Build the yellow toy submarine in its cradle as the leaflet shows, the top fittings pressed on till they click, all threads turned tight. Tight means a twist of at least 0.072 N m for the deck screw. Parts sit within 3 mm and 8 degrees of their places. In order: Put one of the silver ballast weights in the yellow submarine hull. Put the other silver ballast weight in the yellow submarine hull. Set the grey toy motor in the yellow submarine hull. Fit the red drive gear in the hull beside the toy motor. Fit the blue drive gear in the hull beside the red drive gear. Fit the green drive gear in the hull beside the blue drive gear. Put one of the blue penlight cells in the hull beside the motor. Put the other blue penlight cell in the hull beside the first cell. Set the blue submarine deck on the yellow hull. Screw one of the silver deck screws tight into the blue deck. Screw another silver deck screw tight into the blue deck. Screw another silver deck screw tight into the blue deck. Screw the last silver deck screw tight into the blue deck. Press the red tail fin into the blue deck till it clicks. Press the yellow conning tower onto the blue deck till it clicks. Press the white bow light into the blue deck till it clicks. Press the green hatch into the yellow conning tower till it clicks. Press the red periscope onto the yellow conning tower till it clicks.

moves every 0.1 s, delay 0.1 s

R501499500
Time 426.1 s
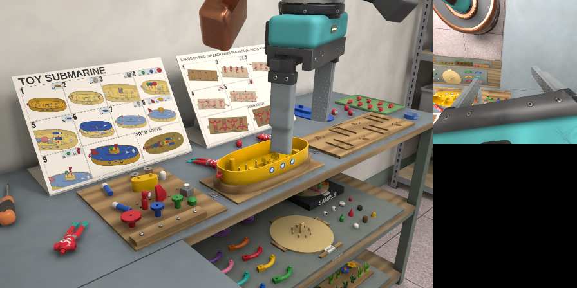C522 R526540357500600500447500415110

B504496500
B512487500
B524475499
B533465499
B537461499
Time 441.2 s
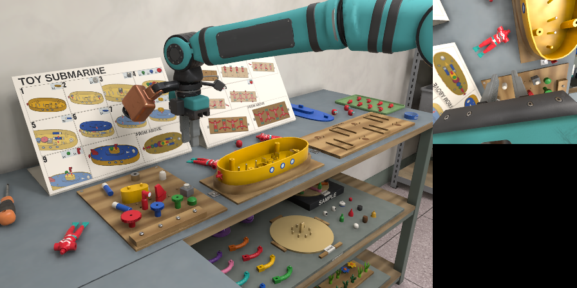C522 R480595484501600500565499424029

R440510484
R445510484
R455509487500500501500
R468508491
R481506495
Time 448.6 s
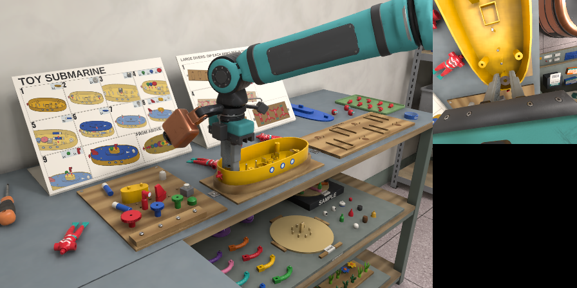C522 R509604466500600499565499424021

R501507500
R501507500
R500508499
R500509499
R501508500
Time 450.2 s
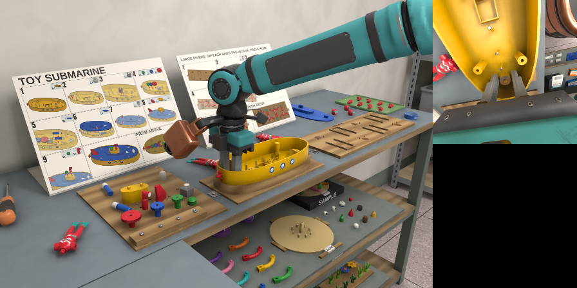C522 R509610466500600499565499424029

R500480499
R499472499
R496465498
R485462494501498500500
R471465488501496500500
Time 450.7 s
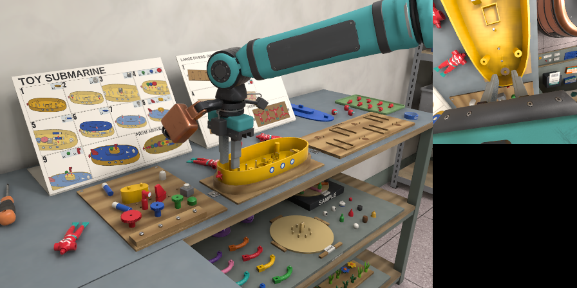C522 R508599465500600499565500424029

R457481483500492500500
R451499480500489500500
R453514481500488500500
R460519483500490500500
R473517488500493500500
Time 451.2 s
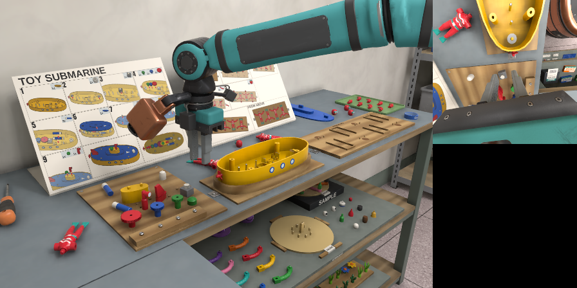C522 R489596458500600500575500434029

R484514492
R493510497
R498506499
hold
hold
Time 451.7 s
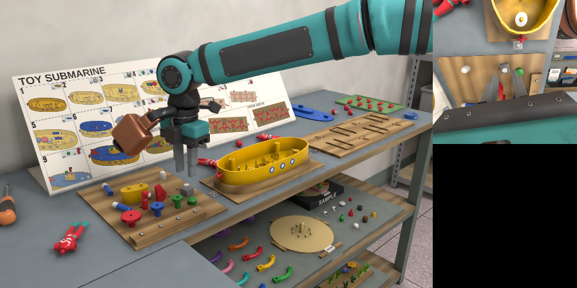C522 R483601455500600500578500437029

hold
R501507500500499501505
R501515500
R501521500
R501521500
R501518500
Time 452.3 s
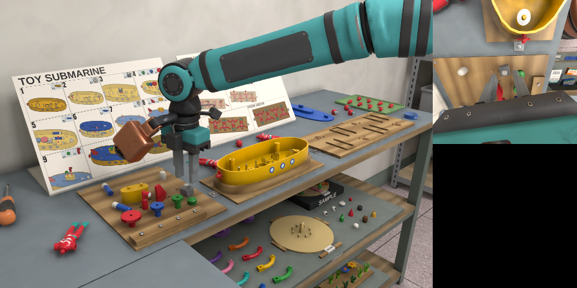C522 R483606455500600500578500438034

R501514499
R501509499
R501505500
R501502500
hold
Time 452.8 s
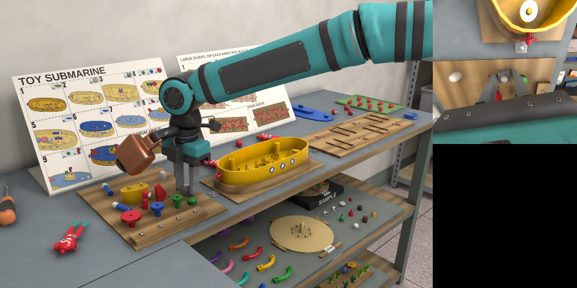C522 R483613455500600500578500438034

hold
hold
R501498500500500500466
hold
hold
R501499500
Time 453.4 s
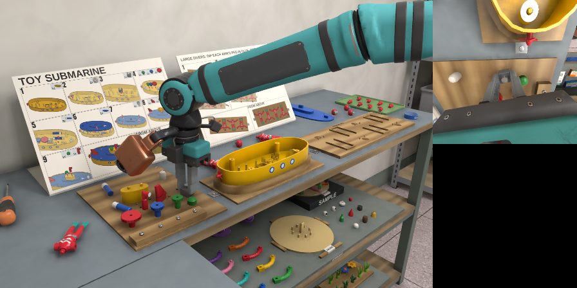C522 R483613455500600500578500438023

R501496500
R501492500
R502483500
R503475501499501500500
R510466505498502500500
R522460512498504500500
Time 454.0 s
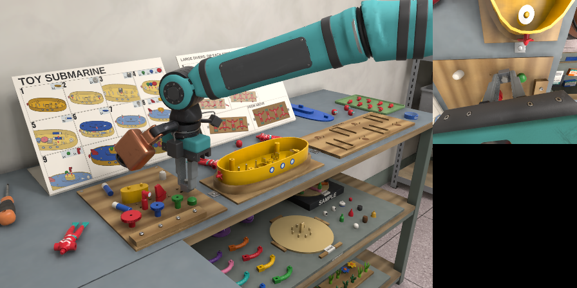C522 R483608455500600500578500437023

R536461520497505500500
R547468527497506500500
R552479531496506500500
R555488532496507500500
R556493533496507500500
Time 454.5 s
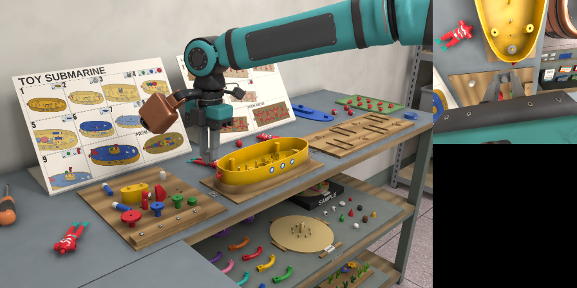C522 R498594464499600495573497432023

R557498532497506499500
R555501531497505499500
R551505528498505499500
R541507523498504499500
R529508516
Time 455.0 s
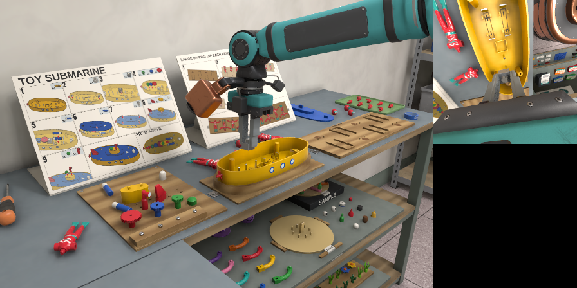C522 R522593479499599489567493426023

R517508510
R509507505
R504504501
hold
hold
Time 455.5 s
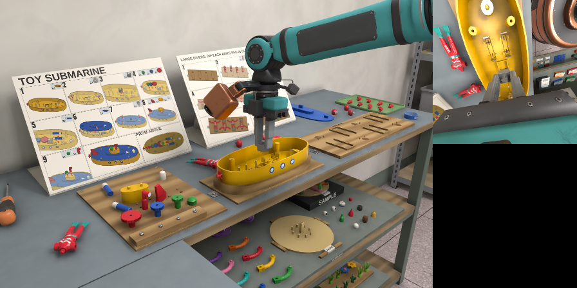C522 R530597484499599488565492424023

R500499499
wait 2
R501504499
R501509499
R501515499
R500517499
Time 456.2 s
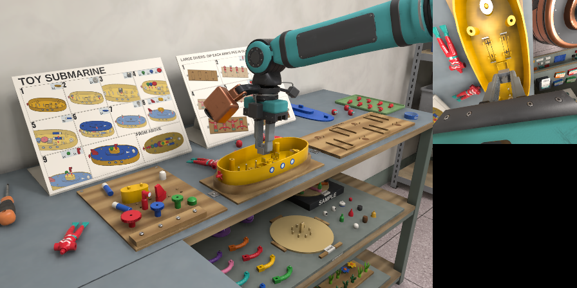C522 R531599484499599488565492424023

R500516499
R500513499
R501509500
R501506499
R501503499
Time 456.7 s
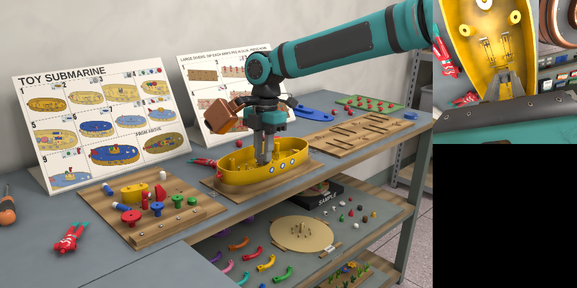C522 R530606484499599488565492424023

R501502499
R501501501
R501500502
R500499503
R500499503
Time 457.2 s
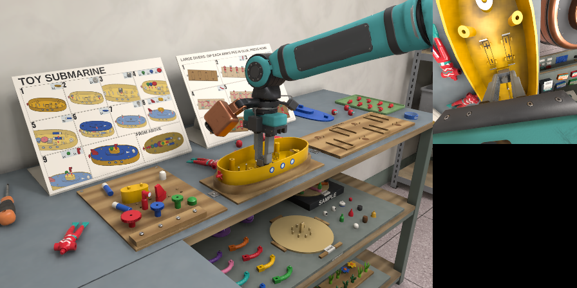C522 R531607484499599488565492424023

R501500503502500500500
R501501502504500500500
R501503500507500500500
R500504499509500499500
R500505498508500499500
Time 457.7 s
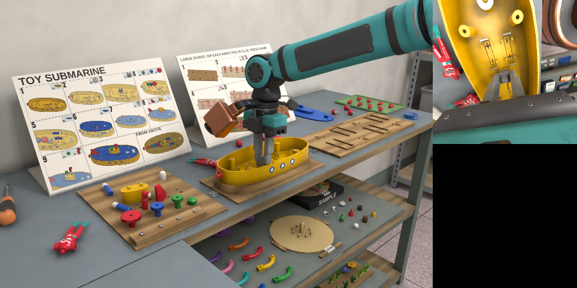C522 R530608484499600493565495424023

R501504498506500500500
hold
hold
hold
R501500499500500499510
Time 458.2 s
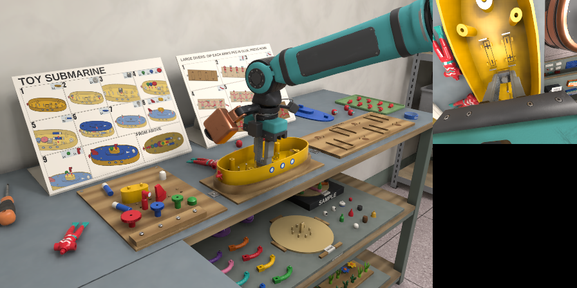C522 R530609484499600500565500424023

R501500499500500499507
hold
hold
R500498500
R500495500
R500492500
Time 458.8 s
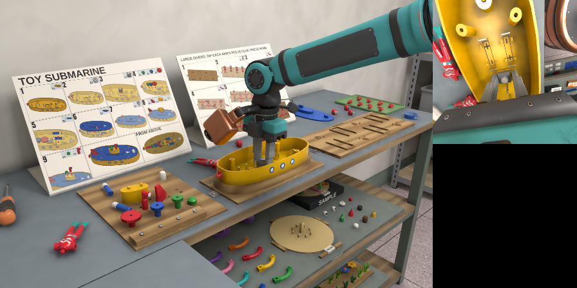C522 R531609484500600500565500424030

R501486499
R500481498
R493477493500499501500
R484477485500497500500
R470480475500494500500
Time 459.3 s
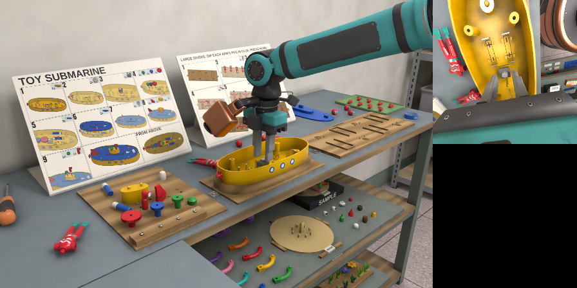C522 R530604484500600499565500424030

R460485466501491500500
R454490461500488500500
R452493459500487500500
R452495459499486500500
R451496459500486501500
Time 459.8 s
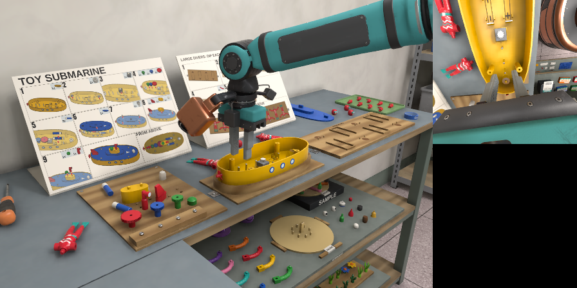C522 R513597470500600500575500434030

R452497459500486501500
R452498459500485501500
R452499459499485500500
R452500460499485500500
R451501460499486501500
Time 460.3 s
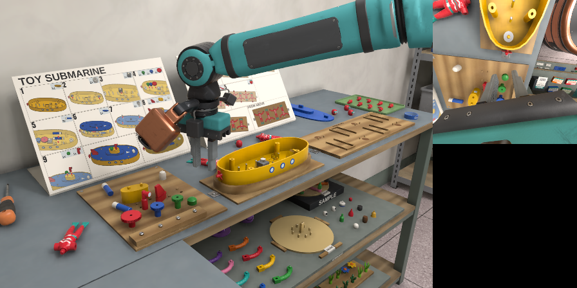C522 R491597451500600500588500452030

R452502460500486501500
R452502459500487501500
R453503460500488500500
R457504464499490500500
R463505469499492500500
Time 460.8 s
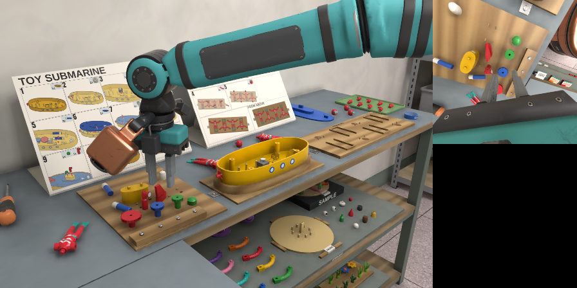C522 R470598433500600501596500472030

R473506477499495501500
R482506484
R491505492
R496503496
hold
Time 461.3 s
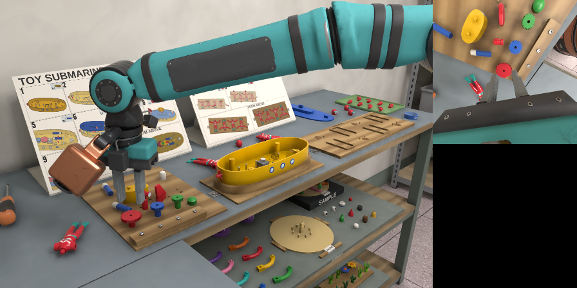C522 R458601422500600500598500479030

R501500500
hold
hold
hold
hold
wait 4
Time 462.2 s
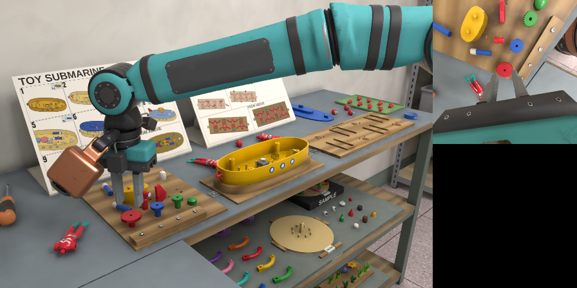C522 R457602422500600500598500479030

R501505501500500500520
R501511501
R501517501
R501517501
R502516501
R501513500
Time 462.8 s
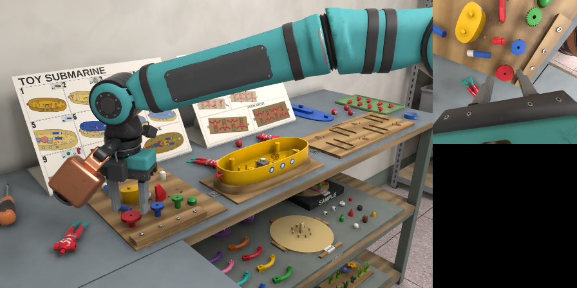C522 R457607422500600500598500479050

R501510500
R501506500
hold
hold
R501499500
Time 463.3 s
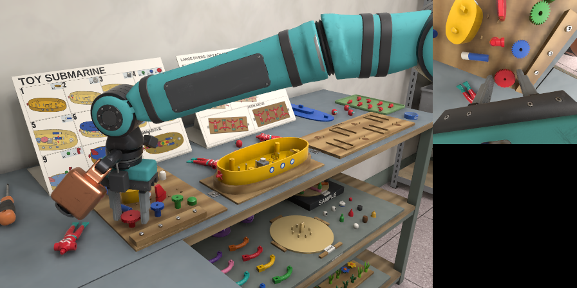C522 R457612422500600500598500479050

hold
hold
R501498500500500500460
R501498500500500500460
R501498500500500500460
R501498501500500500490
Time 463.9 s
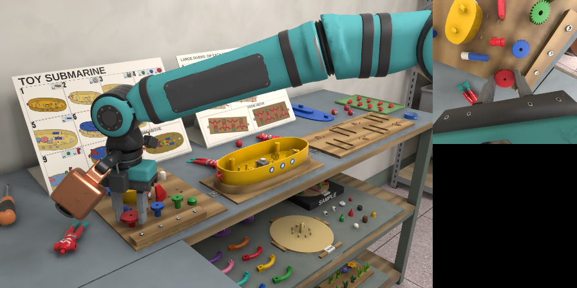C522 R457612422500600500598500479037

R502497501500500500490
R502493500500500500490
R502487500
R501480500
R501473500
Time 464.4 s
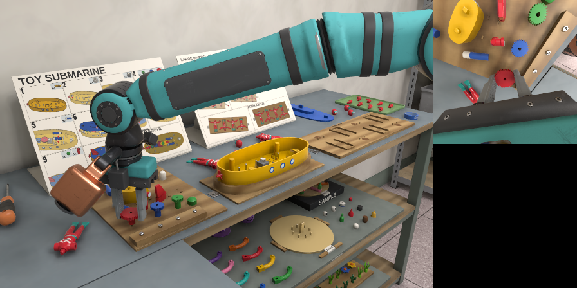C522 R457609422500600500598500479037

R501468500
R507465505500501500500
R518468514500503500500
R531473526500506500500
R542480534500509501500
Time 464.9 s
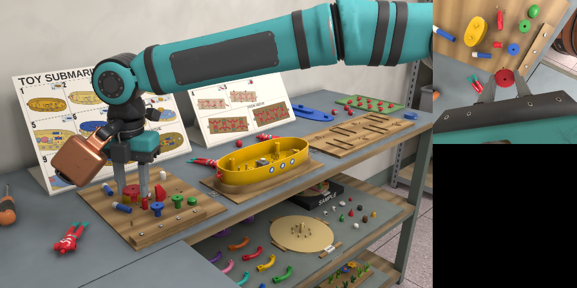C522 R460596425500600500597500477037

R548487539500511500500
R551492541501512500500
R552495541501513499500
R552496541501514500500
R552497541500515500500
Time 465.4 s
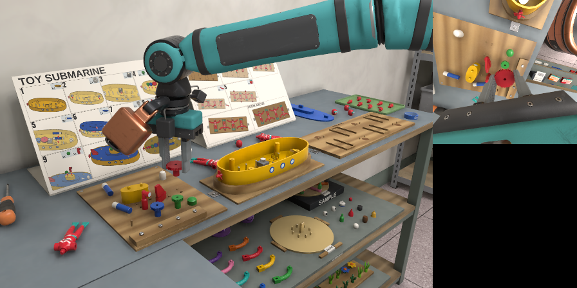C522 R481592443500600500592500460037

R551498541500515500500
R551499541500514500500
R551499541501514499500
R551500541501513499500
R551501541501513499500
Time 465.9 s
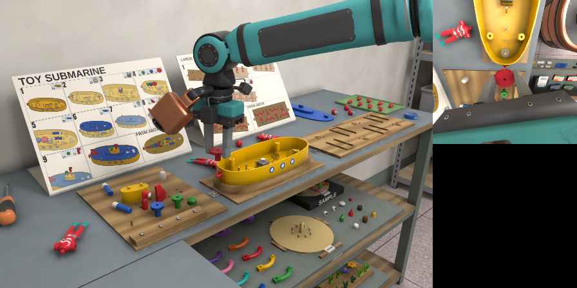C522 R504591462500600500580500441037

R548503539500511500500
R545505536500510500500
R536506529500507500500
R526507520
R516506512
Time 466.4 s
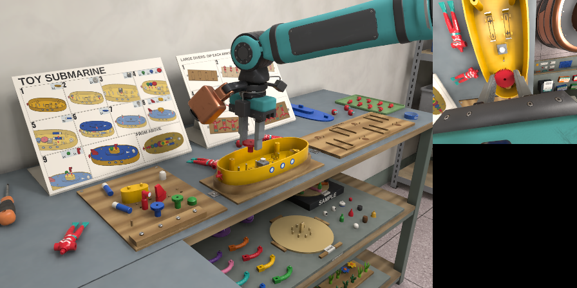C522 R523594478499600499570500429037

R508505506
R504503502
hold
hold
hold
hold
